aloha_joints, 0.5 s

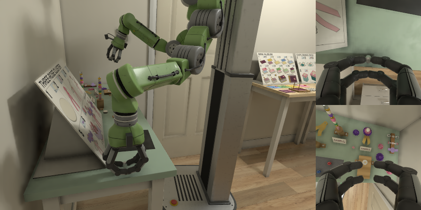R joints 8 -15 47 92 42 -122 102, 531 -259 216, 42 -7 -91, 34 -91 22, 22, tips 18 -19 131, 18 19 131, -18 19 131, -18 -19 130. L joints 49 9 23 58 145 109 112, 377 539 13, 0 0 -100, -96 -28 0, 9, tips 18 12 130, 18 -13 130, -18 -6 130, -18 6 130. Torso joints 785. Base. Camera 336 1015 378, -8 -94 -33, -100 7 4
[0.856, 0.155, 0.397, 1.020, 2.530, 1.906, 1.951, 0.07, 0.018, 0.012, 0.130, 0.018, -0.013, 0.130, -0.018, -0.006, 0.130, -0.018, 0.006, 0.130, 0.134, -0.270, 0.822, 1.607, 0.729, -2.134, 1.772, 0.18, 0.018, -0.019, 0.131, 0.018, 0.019, 0.131, -0.018, 0.019, 0.131, -0.018, -0.019, 0.130, 0.785, 0.000, 0.000, 0.000]

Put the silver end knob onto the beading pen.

[0.688, -0.038, 0.562, 1.215, 2.390, 2.162, 1.959, 0.00, 0.018, 0.006, 0.127, 0.018, -0.003, 0.125, -0.018, 0.004, 0.124, -0.018, -0.004, 0.124, 0.133, -0.270, 0.822, 1.607, 0.728, -2.134, 1.772, 0.18, 0.018, -0.019, 0.131, 0.018, 0.019, 0.131, -0.018, 0.019, 0.131, -0.018, -0.018, 0.130, 0.785, 0.000, 0.000, 0.000]
